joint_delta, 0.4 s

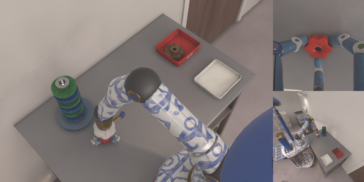R joints -10 47 5 109 -13 17 -120, 513 107 22, 12 2 -99, -81 58 -9, 45, tips 0 -31 146, 27 15 146, -26 15 146. Torso joints 592. Base. Camera -2 368 1232, 41 -36 -84, -70 -71 -3

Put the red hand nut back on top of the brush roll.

R518419521506519576479485t500508497i488493495m511493496 T499 B500500500
